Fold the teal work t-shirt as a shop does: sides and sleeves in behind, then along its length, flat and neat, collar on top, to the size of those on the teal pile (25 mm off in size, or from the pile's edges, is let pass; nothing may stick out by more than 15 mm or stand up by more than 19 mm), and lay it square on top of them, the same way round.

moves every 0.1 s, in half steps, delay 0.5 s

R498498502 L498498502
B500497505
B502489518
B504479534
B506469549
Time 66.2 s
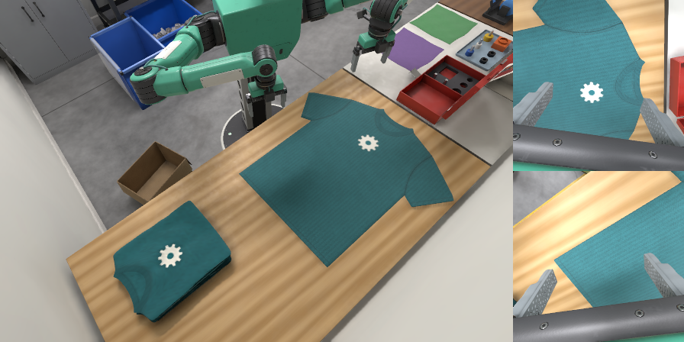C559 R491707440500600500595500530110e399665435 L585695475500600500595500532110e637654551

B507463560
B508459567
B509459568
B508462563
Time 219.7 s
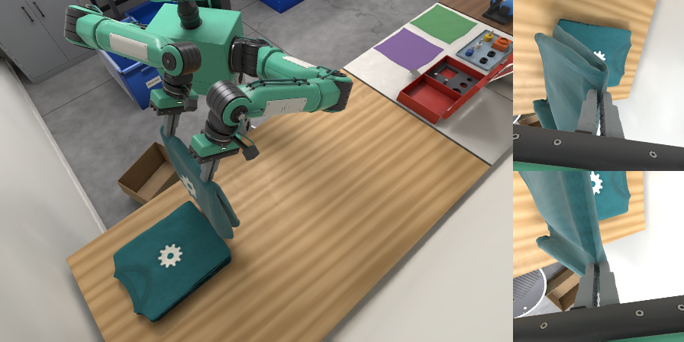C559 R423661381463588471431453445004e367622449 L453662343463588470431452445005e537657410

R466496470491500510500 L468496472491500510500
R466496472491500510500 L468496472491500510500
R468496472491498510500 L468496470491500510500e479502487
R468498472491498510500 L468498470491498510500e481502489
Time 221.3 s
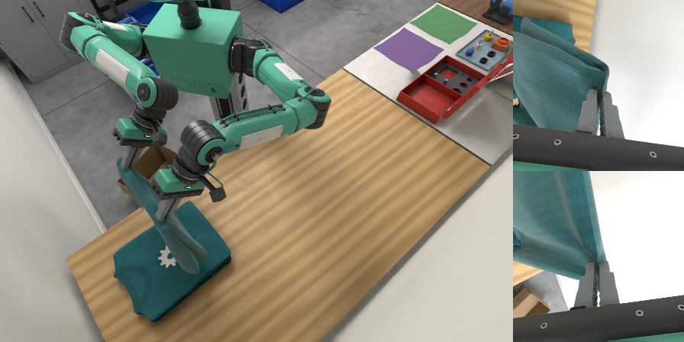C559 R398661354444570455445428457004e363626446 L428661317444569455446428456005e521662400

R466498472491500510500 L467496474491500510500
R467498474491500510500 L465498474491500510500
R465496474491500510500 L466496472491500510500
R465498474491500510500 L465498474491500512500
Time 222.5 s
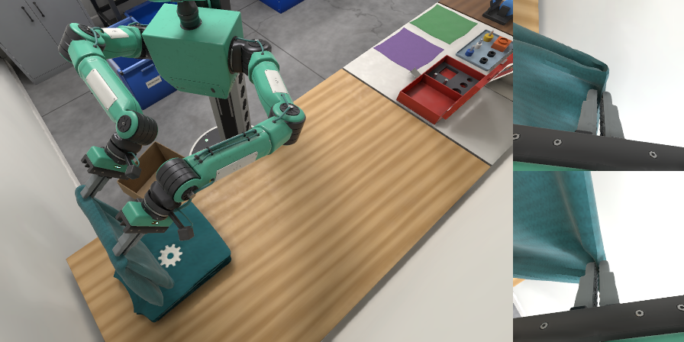C559 R377662334431548445463412470004e361632442 L408662297432548445463412470005e503668392

R467500476491500512500 L465500476491500512500
R467498476491500510500e495534482 L467498476491500512500
R467500476491498510500e489540477 L467498476491500510500
R465502476491500510500e493538482 L463500476491500510500
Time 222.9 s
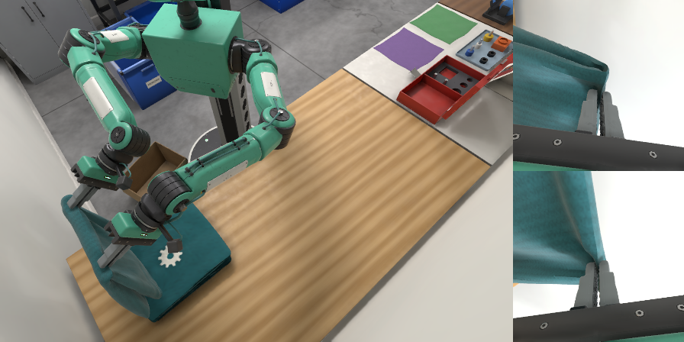C559 R370662328429540442469408475004e360635439 L400662291429539442470408475005e496671391

R465502476491500512500e501534482 L463502478491498512500
R469498478491500510500e499536484 L469500480491498510500
R477498483494500508500e497540484 L475498485494500508500
R481498489494500506500 L480498491496500506500
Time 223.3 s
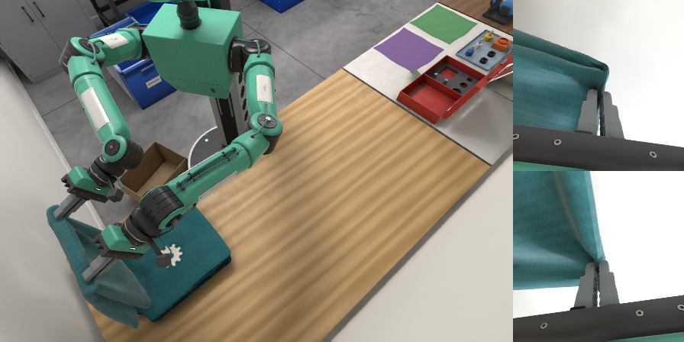C559 R363662322426531440476405481004e358640437 L393663284426530440477405481005e486674389

R484500493 L486498495496500504500
R492498500498500504500 L494498502
L500498506498498502500
L502496508
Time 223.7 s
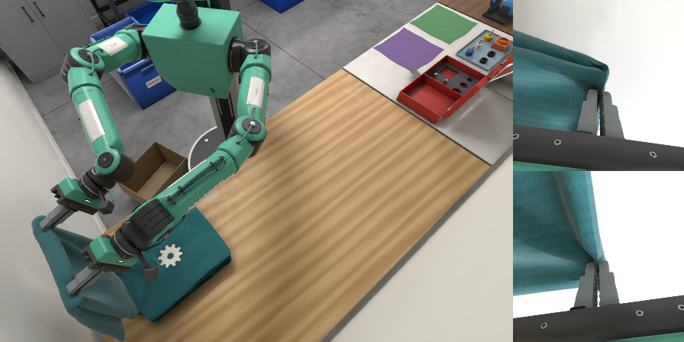C559 R356663315424522439483402486004e356646434 L386664278424521438483402487005e474677389

hold
hold
hold
L499496510
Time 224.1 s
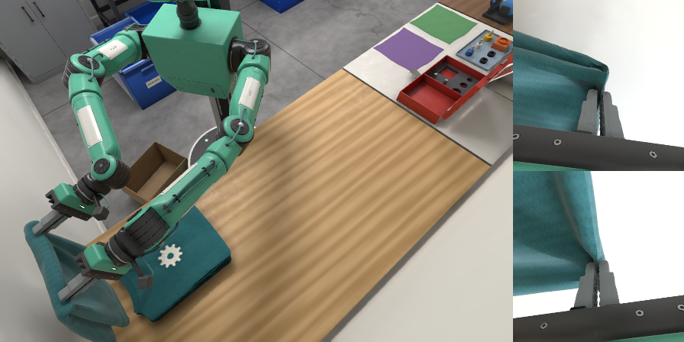C559 R353664313423518438486402489004e356649432 L383664275423518438486402489005e466677390

L501496512
L503496512500500500500
hold
hold
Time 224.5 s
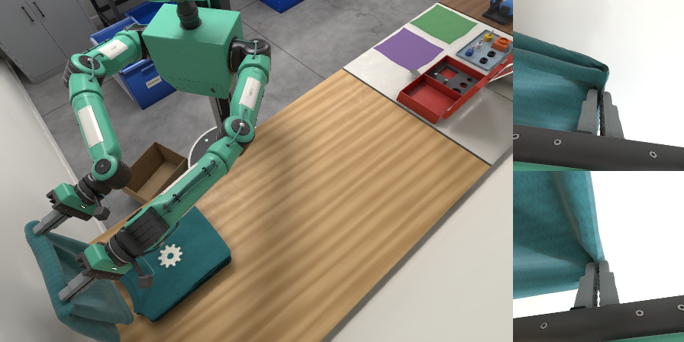C559 R353664313423517438487402489004e356649432 L383664275424517438487401489005e467677390

hold
hold
hold
hold
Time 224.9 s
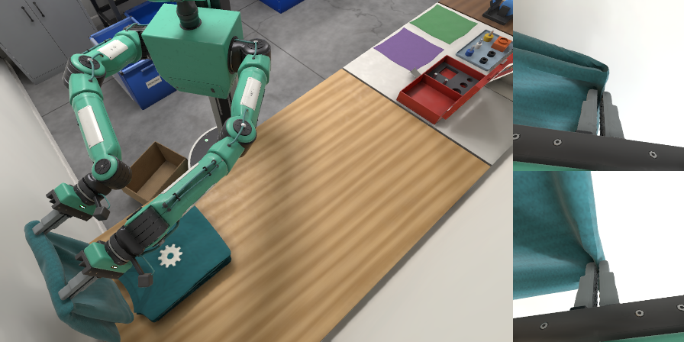C559 R353664313423517438487402489004e356649432 L383664276424517438487402489005e469678390

hold
hold
hold
hold
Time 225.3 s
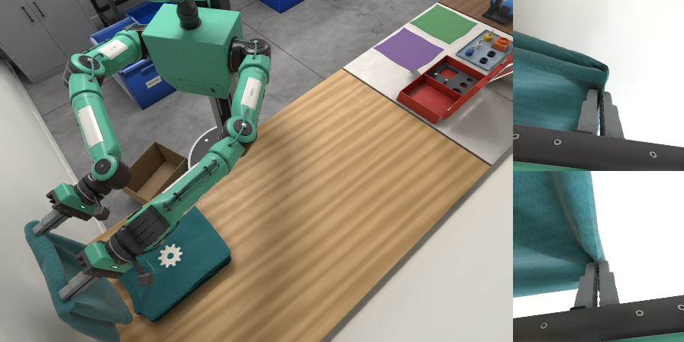C559 R353664313423517438487402489004e356649432 L383664276424517438487402489005e469678390

hold
hold
hold
hold
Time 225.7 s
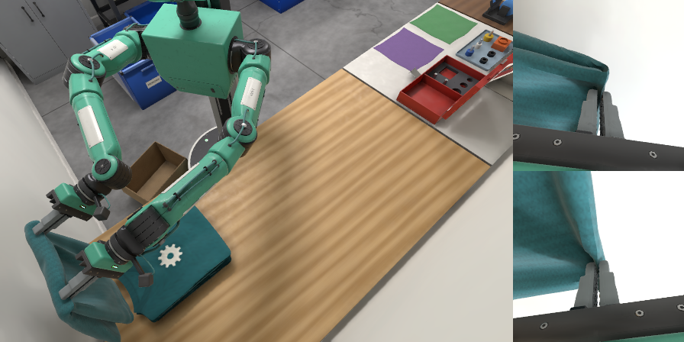C559 R353664313423517438487402489004e356649432 L383664276424517438487402489005e469678390

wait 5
R500504504500498498500 L500502508
R500510504 L502510508500500498500
R500518506500500498500 L504518508502500498500
R502526508502500496500 L503526510502500498500
R503530510502500496500 L505532510502502496500
R507532512502500496500 L509534513502502494500
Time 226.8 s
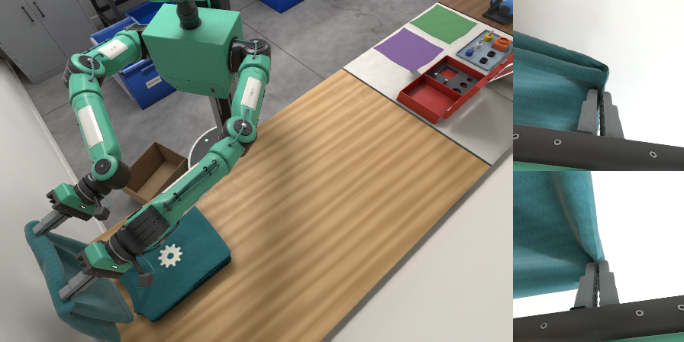C559 R353664313423517438487402489004e356649432 L383664276424517438487402489005e469678390

R511532513504500494500 L511530515504500494500
R513530515504500494500 L513528517504500494500
R515526519504500494500 L517526519504500494500e526504498
R519526521504500492500 L519526523504500494500e532502496
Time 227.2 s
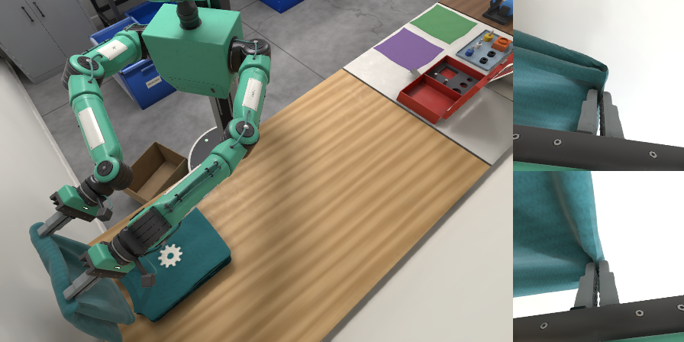C559 R353668313424520438484402488004e354650432 L383668277424519438485402488005e471680389

R521524523506500492500 L525522525506500492500e536504500
R523524525506500494500 L526522528506500492500
R525522525504502492500 L526522528506500492500
R525522523504502492500 L525524525504500492500
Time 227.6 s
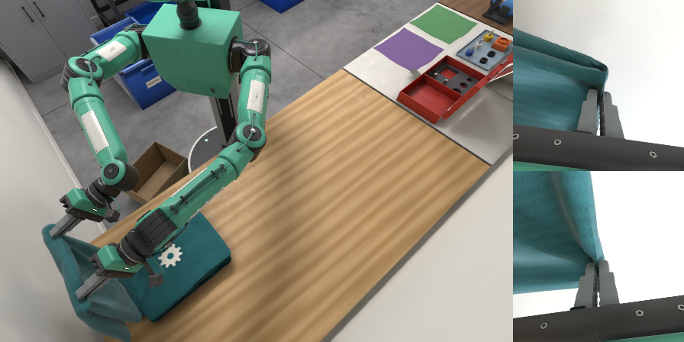C559 R356675315425524438481403485004e353651432 L386675278424524439481403485005e476683389

R523524523506500492500 L523522525504502492500
R523526523506500494500 L523524525504502492500
R521524523504500494500 L523522523504500494500
R523524523504500494500 L523522523506500494500
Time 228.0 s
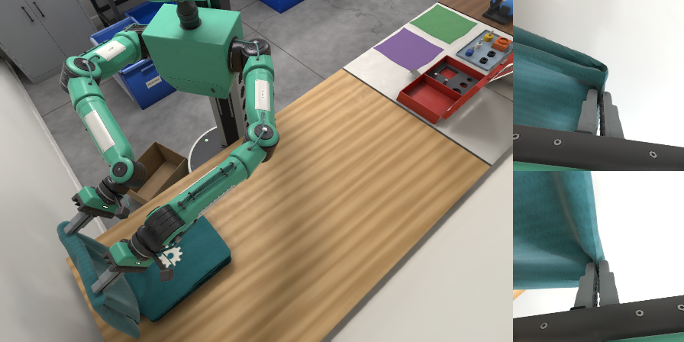C559 R361681319427531439476405481004e352650432 L391681282426531440476405481005e487683389

R521524523504500494500 L521524523506500494500
R521524521504500494500 L521524523504500494500
R521524521504500492500 L521524523504500494500
R521524523504500492500 L523522521504500494500e524496505
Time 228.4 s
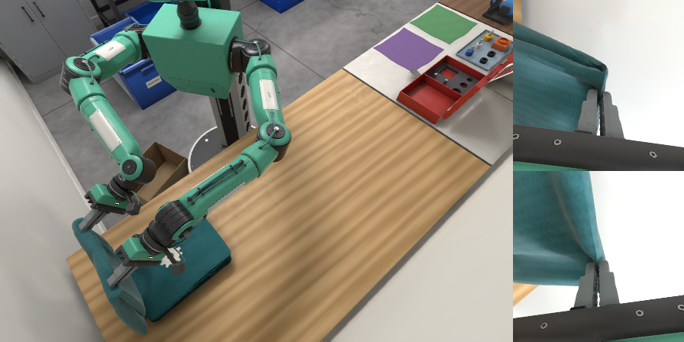C559 R366686324428537441471407477004e352651432 L396687287428537442471407477005e495684389

R521524523504500494500 L523522523504500492500e522498505
R521524523504500494500 L523520523504500492500e520504505
R523524521506500494500 L523524523504500494500e518512503
R521522521504500494500 L523522521504500494500e520508505
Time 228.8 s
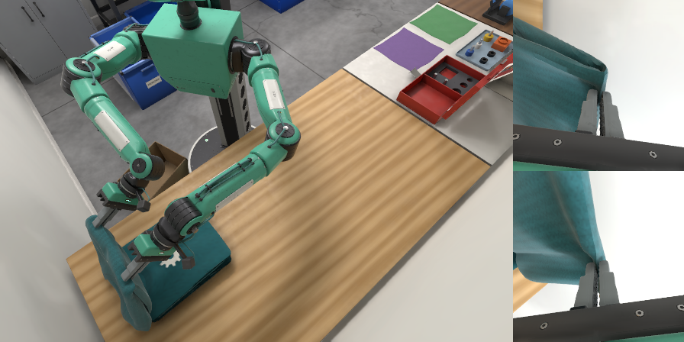C559 R371692328430542442468409474004e352651432 L401693291429542443468409474005e502685390

R523526523504500494500 L523524521504500494500e516504503
R521524523504502494500 L521522523504502494500
R521524521506500494500 L521524523504502494500
R523526521504500492500 L521524521506500492500
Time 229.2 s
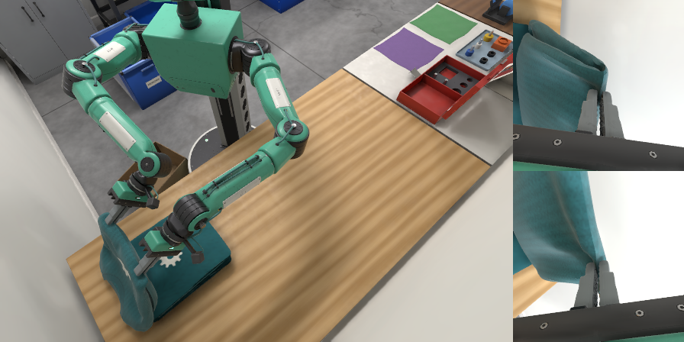C559 R376698332432547444463412471004e352653431 L406698296431547444463412470005e509685392

R523526521504500492500 L521524521506500492500
R521524521504500494500 L521524521504500494500
R521524521504500494500 L521526521504500494500
R521526521504500494500 L523526521504500494500
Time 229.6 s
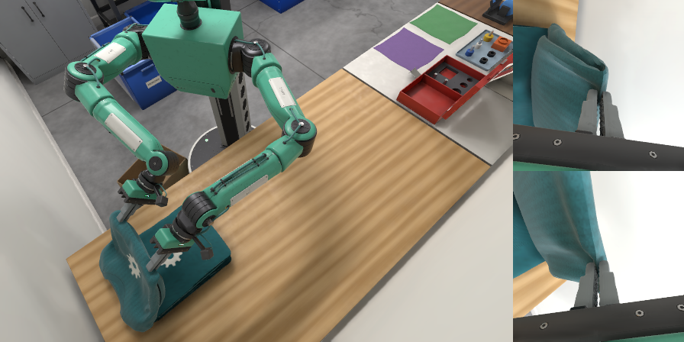C559 R381703336434552446460414468004e353654431 L412704300433551446460414468005e515686394

R521526521504500494500 L521526521504500494500
R521526521504500494500 L521526521504500494500
R521526521504500494500 L521524521504500494500
R519526521504500496500 L521524521504500494500
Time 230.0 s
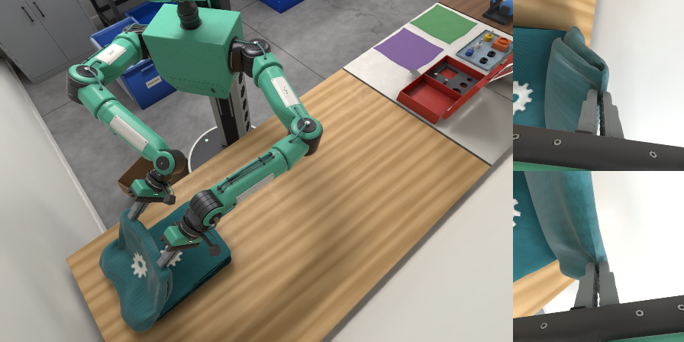C559 R386709340436557448456418465004e353656430 L416710304435556448456417465005e520687395

R519526521504500496500 L521524519504500494500e516500507
R519526521504500494500 L519526519504500494500
R521526521504500494500 L519524521504500494500
R521526521504500494500 L521526521504500494500
